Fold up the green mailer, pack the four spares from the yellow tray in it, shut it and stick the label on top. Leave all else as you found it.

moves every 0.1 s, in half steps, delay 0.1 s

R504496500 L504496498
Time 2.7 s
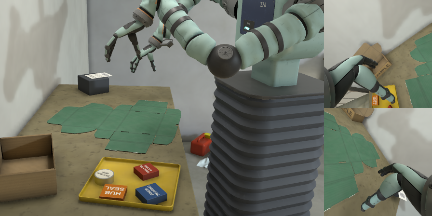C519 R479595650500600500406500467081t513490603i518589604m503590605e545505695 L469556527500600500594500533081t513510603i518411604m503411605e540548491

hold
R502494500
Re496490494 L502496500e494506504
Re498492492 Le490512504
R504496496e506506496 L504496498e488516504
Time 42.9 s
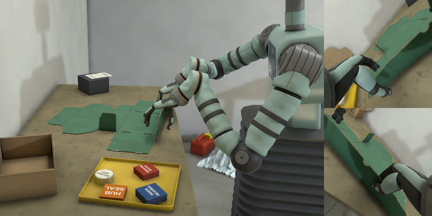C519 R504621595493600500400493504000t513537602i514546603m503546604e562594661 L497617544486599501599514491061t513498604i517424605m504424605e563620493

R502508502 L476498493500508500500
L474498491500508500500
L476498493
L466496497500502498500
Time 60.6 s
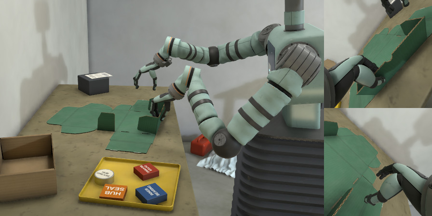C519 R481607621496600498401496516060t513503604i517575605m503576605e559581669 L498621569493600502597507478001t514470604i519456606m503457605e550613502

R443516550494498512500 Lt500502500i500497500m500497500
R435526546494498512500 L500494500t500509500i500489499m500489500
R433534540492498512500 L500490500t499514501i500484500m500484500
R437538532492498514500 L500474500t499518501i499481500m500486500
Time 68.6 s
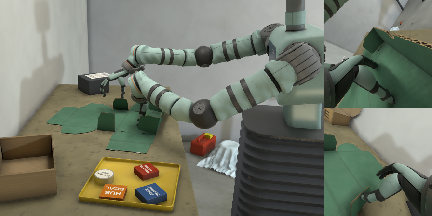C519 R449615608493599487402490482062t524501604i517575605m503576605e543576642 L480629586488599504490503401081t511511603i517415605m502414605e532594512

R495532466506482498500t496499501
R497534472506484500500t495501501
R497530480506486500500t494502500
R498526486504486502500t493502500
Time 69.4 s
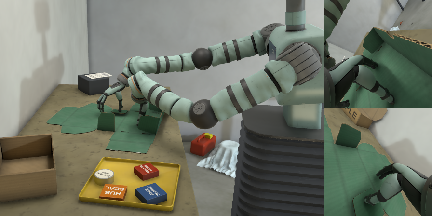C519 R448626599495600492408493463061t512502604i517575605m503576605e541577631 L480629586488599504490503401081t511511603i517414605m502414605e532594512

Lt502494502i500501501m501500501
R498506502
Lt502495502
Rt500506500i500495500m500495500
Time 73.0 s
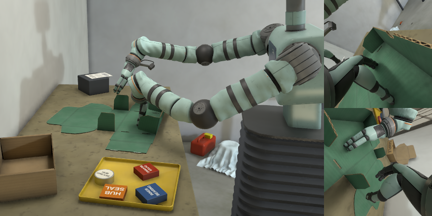C519 R456609616457590509480500402047t513509605i517569606m503569605e546576652 L480629586488599504490503401081t511511603i517413605m502413604e532594512

Lt502496501
hold
hold
Li500501501
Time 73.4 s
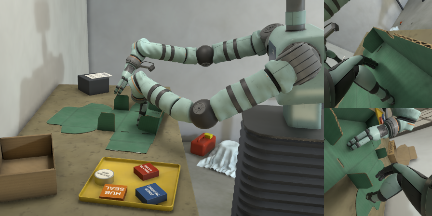C519 R456610616456590508481500402047t513509605i517569606m503569605e547577652 L480629586487599504490503401081t511512602i517413605m502413604e532594512

hold
R498502500
hold
hold
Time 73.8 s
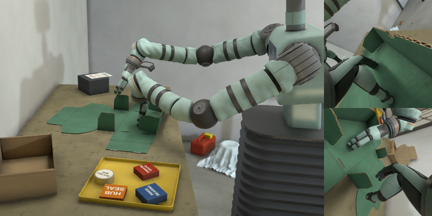C519 R456610616457590508481500402047t513509605i517569606m503569605e547577652 L480629586487599504490503401081t511512602i517413605m502413604e532594512

hold
R496514498t500504500i500495500m500495500
R494530498
R494536500t500504500i500495500m500495500
R494536500t500504500i500494500m500495500
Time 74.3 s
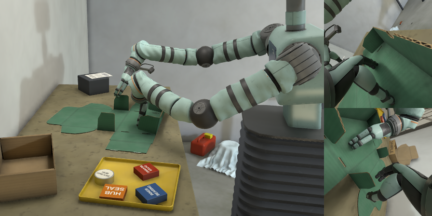C519 R456614616457590508481500402041t513512605i517565606m503566605e547578651 L480629586487599504490503401081t511512602i517413605m502413604e532594512

R494532500t500504500i500494500m500495500
R494526500t500505500i500494500m500495500
R496514498t500505500i500494500m500495500
Rt500505500i500494500m500495500
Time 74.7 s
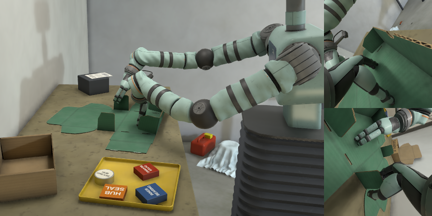C519 R455621616457590508481500402030t513516605i517559606m503560605e546580648 L480629586487599504490503401081t511512602i517413605m502413604e532594512

R500500500t500505500i500494500m500495500
Rt500505500i500493500m500495500
Rt500505500i500493500m500495500
Rt500505500i500493500m500495500
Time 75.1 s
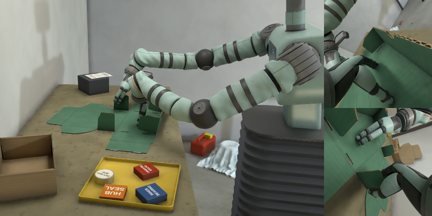C519 R455621616457590508481500402018t513522605i517551606m503554605e546580648 L480629586487599504490503401081t511512602i517413605m502413604e532594512

Rt500506500i500493500m500494500
Rt500506500m500494500
Rt500506499i500496499m500494499
Rt500506500m500495500
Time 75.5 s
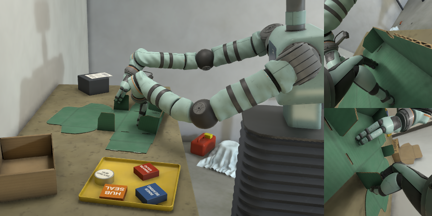C519 R455621616457590508481500402004t513528605i517544606m503547606e546580648 L480629586487599504490503401081t511512602i517413605m502413604e532594512

Rt500506498i500495498m500499499
Rt501515494i499489495m500497497
R502496498t503524488i498483491m501493495
R510492498500500502500t503525488i498482491
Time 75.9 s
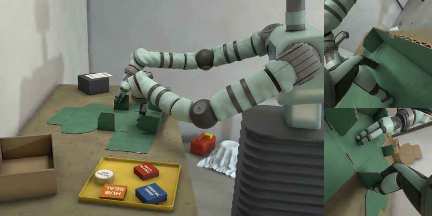C519 R455621616457590508481500402000t513531605i518542605m503544605e546580648 L480629586487599504490503401081t511512602i517413605m502413604e532594512

R520486497502500506500i498482491
R530482495502500506500m500493497
R540486495502500508500
R546490493500500508500
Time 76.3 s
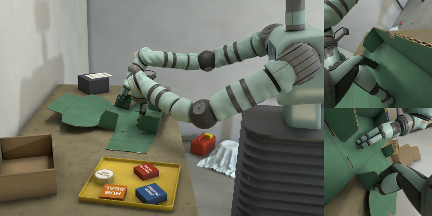C519 R459618615452587510481500402000t512532604i518542605m505543604e552585656 L480629586488599504489503401081t511512602i518413605m503413604e532594512

R550498493500500506500
R548506493502498506500t506525488i498482491
R544516491502498506500
R538522493500500504500
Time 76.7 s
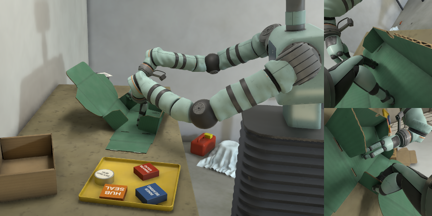C519 R468616614447584511481500402000t510532604i518542605m504543604e558588662 L480629586487599504489503401081t511512602i517413605m502413604e532594512

R530524495500500504500t509525488
R522526497
R516524498502500500500
R510520498502500500500
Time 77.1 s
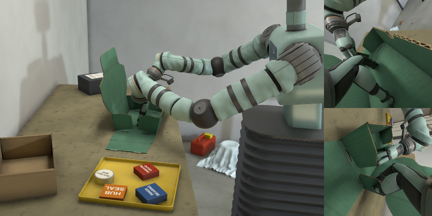C519 R475619613442581511481499402000t510532604i517542605m504543604e564593666 L480629586487599504490503401081t510512602i517413605m502413604e532594512

R504516498
R498512500
Rt510525487i498482490
hold
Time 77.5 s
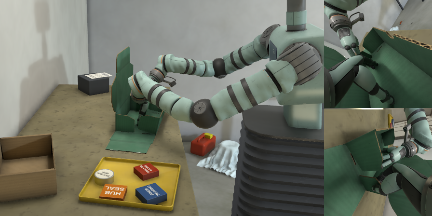C519 R476621613442580512481500402000t510532604i517541605m504543604e566594666 L480629586487599504490503401081t510512602i517413605m502413604e532594512

L496500500500500500500
hold
hold
hold
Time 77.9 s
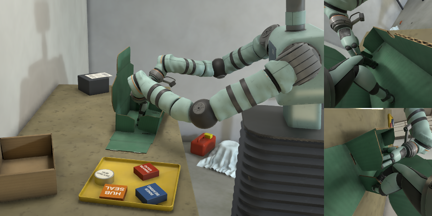C519 R476621613442581511481500402000t512532604i518541605m505542604e566594666 L479629586487599504490502401081t512510603i518413605m503413605e531594512

hold
L500498500
hold
Lt500498501
Rt510525488m499494498
R498508502500500500500
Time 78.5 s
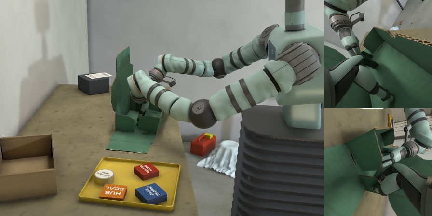C519 R476621613442581511481500402000t512532604i518541605m505543604e566594666 L479629586487599504490502401081t513510603i518413605m503413605e531594512

R494502502500500504500 Li500499500m500499500
R488496504502500508500m501495498 Lt500501500i500498499m500498500
R482494505502500514500 Li500498499m500498500
R476494503505500518500
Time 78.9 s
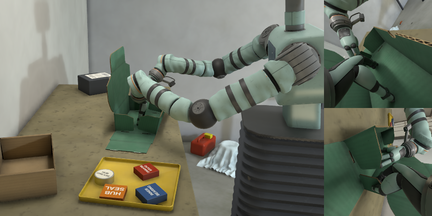C519 R475620613439578512481500402000t512532604i518541605m503543605e566594667 L479629586487599504490502401081t513510604i518413605m503412605e531594512

R474496503505502518500t510525487i498482490m500493496 Lt500501500i500497499
R474498503505502518500
R478500503502500510500
R482502505500500502500 L502500498
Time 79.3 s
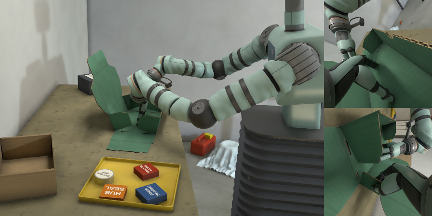C519 R469618614429569514481500402000t513532604i517541605m503543605e566596665 L479629586487599504490502401081t512510603i517413605m503411605e531594512

L504506496t501501500
L506508494500498498500t502501500
R498504500 L506490494502494494500m501499500
L506468494504490492500
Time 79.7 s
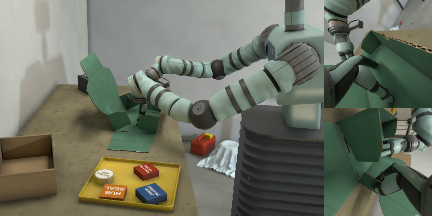C519 R467617614429569514481500402000t512532604i517541605m503543605e565595664 L479629586488599504490503401081t510510603i517412605m502410605e532594511

L508446494508484490500
L510438492512478486500
L510438488512476484500t499500500
L507442482512474484500
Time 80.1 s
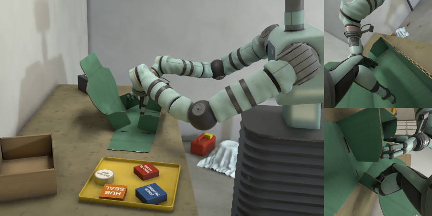C519 R467617614429569514481500402000t512532604i517541605m503543605e565595664 L481618584496599509505509401081t514511603i517412605m504410605e531593505

L505454472514474484500
L503468460513474482500
L500480446511472482500
L498488436512472484500
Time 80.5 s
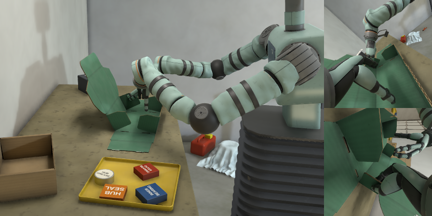C519 R467617614429569514481500402000t512532604i517541605m503543605e565595664 L483609577506598519527517405081t513511603i517412605m504410605e532594495

L496492432514474484500
L496496432514474484500
L496496432512474484500e527516453
L496494432511474482500e529512455
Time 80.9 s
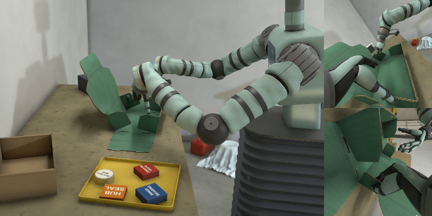C519 R467617614429569514481500402000t512532604i517541605m503543605e565595664 L482607565512595529546521414081t513511603i517412605m504410605e537596486

L496494432511474482500e529508455
L496494432512472484500
L498496432512472484500
L500498434512474484500
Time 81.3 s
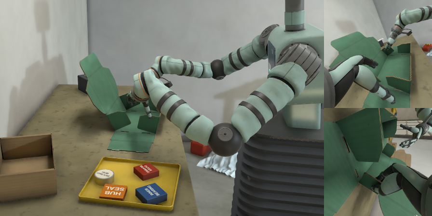C519 R467617614429569514481500402000t512531604i517540605m503543605e565595664 L481606550517590541565521427081t513511603i517412605m504410605e544599475

L506502434512474484500
R498504502500500498500t511526487i499483491 L510506436512474484500
R490504502498500488500 L512510436512474484500
R480504505495500476500 L514512436512474484500e549512467
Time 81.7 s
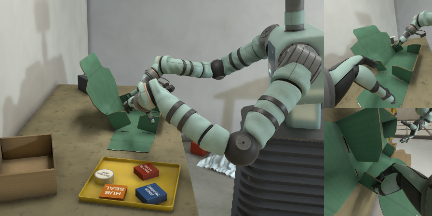C519 R467617614429569514481500402000t513531604i517541605m503543605e565595664 L482607535518583553581518444081t513511603i517412605m504410605e553600465

R476504507495500470500 L516514436512472484500e551512469
R474506507495500468500 L516514438512474484500e551508471
R474508507493502468500 L512520444512474484500
R476508507493502470500 L511526452512474484500
